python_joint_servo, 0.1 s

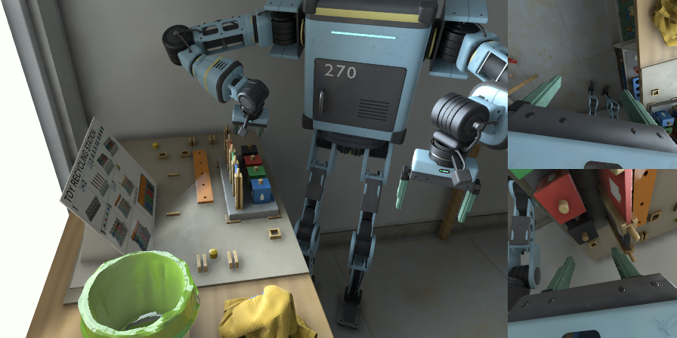R joints 86 68 -106 141 -97 98 -123, 159 -324 166, -47 -27 -84, 35 -93 10, 68. L joints 92 37 -74 87 80 -98 47, 535 227 269, 0 0 -100, 0 -100 0, 110. Torso joints 488. Base. Camera 1264 110 771, -79 -30 -54, -35 94 1
right.servo_j([1.494, 1.187, -1.844, 2.452, -1.691, 1.709, -2.139])
right.gripper.move(0.068)
left.servo_j([1.613, 0.652, -1.290, 1.512, 1.394, -1.710, 0.825])
left.gripper.move(0.110)
torso.move(0.488)
base.move(0.000, 0.000, 0.000)

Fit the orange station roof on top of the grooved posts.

right.servo_j([1.517, 1.219, -1.803, 2.456, -1.672, 1.718, -1.935])
